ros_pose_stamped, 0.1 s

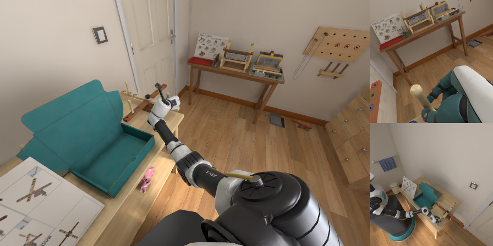R 676 -444 124, 81 -17 -56, -21 -98 0, 2, tips 14 34 124, 16 58 126, 7 44 64, -10 43 57, -21 41 52. Base. Head -40 42. Camera 83 -58 622, 53 -47 -70, -64 -77 3
pose: {position: {x: 0.6756, y: -0.4441, z: 0.1238}, orientation: {x: 0.879, y: -0.093, z: 0.466, w: 0.047}}
gripper: {position: 0.0021}
thumb: {thumb_x: 0.0145, thumb_y: 0.0341, thumb_z: 0.1240}
index: {index_x: 0.0160, index_y: 0.0582, index_z: 0.1257}
middle: {middle_x: 0.0067, middle_y: 0.0442, middle_z: 0.0641}
ring: {ring_x: -0.0101, ring_y: 0.0427, ring_z: 0.0572}
little: {little_x: -0.0214, little_y: 0.0412, little_z: 0.0519}
base: {forward: 0.0000, left: 0.0000, turn_left: 0.000}
head: {pan: -0.696, tilt: 0.734}

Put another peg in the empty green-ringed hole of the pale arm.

pose: {position: {x: 0.6755, y: -0.4430, z: 0.1203}, orientation: {x: 0.878, y: -0.094, z: 0.467, w: 0.048}}
gripper: {position: 0.0000}
thumb: {thumb_x: 0.0155, thumb_y: 0.0405, thumb_z: 0.1221}
index: {index_x: 0.0169, index_y: 0.0514, index_z: 0.1235}
middle: {middle_x: 0.0067, middle_y: 0.0442, middle_z: 0.0651}
ring: {ring_x: -0.0106, ring_y: 0.0423, ring_z: 0.0572}
little: {little_x: -0.0212, little_y: 0.0408, little_z: 0.0524}
base: {forward: -0.0001, left: 0.0000, turn_left: 0.000}
head: {pan: -0.695, tilt: 0.733}
